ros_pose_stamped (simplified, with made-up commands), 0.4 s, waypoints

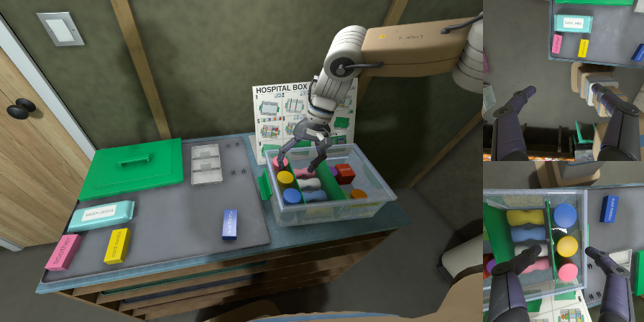R 416 -297 173, -12 24 -96, 29 94 19, 71, tips 0 -44 146, 0 44 147. L 368 349 384, 0 0 -100, 0 -100 0, 91, tips 0 54 146, 0 -53 147. Base. Head -18 46. Camera 97 -25 599, 66 -22 -72, -31 -95 0
right_pose: {position: {x: 0.4163, y: -0.2973, z: 0.1728}, orientation: {x: -0.141, y: -0.981, z: -0.109, w: 0.076}}
right_gripper: {position: 0.0712}
right_thumb: {thumb_x: 0.0000, thumb_y: -0.0442, thumb_z: 0.1458}
right_index: {index_x: 0.0000, index_y: 0.0436, index_z: 0.1466}
left_pose: {position: {x: 0.3680, y: 0.3494, z: 0.3843}, orientation: {x: -1.000, y: 0.000, z: 0.001, w: 0.001}}
left_gripper: {position: 0.0912}
left_thumb: {thumb_x: 0.0000, thumb_y: 0.0543, thumb_z: 0.1459}
left_index: {index_x: 0.0000, index_y: -0.0535, index_z: 0.1468}
base: {forward: 0.0000, left: 0.0000, turn_left: 0.000}
head: {pan: -0.314, tilt: 0.801}

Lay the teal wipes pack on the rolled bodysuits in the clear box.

right_pose: {position: {x: 0.4159, y: -0.3001, z: 0.1721}, orientation: {x: -0.141, y: -0.981, z: -0.110, w: 0.076}}
right_gripper: {position: 0.0716}
right_thumb: {thumb_x: 0.0000, thumb_y: -0.0445, thumb_z: 0.1458}
right_index: {index_x: 0.0000, index_y: 0.0440, index_z: 0.1466}
left_pose: {position: {x: 0.3675, y: 0.3460, z: 0.3854}, orientation: {x: -1.000, y: 0.000, z: 0.001, w: 0.002}}
left_gripper: {position: 0.0917}
left_thumb: {thumb_x: 0.0000, thumb_y: 0.0550, thumb_z: 0.1464}
left_index: {index_x: 0.0000, index_y: -0.0538, index_z: 0.1467}
base: {forward: 0.0034, left: 0.0177, turn_left: 0.012}
head: {pan: -0.314, tilt: 0.802}
